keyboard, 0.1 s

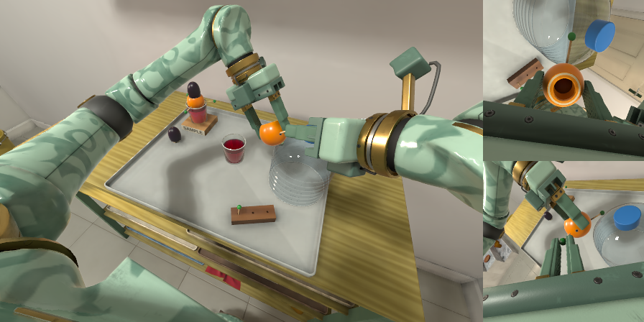R 93 209 255, -48 48 74, 88 32 36, 10. L 69 273 339, 46 79 -39, 66 -60 -44, 59. Base. Head 26 48. Camera 491, 0 74 67, 100 0 0

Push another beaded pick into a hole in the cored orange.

R> x1 L> r1 s1 x2
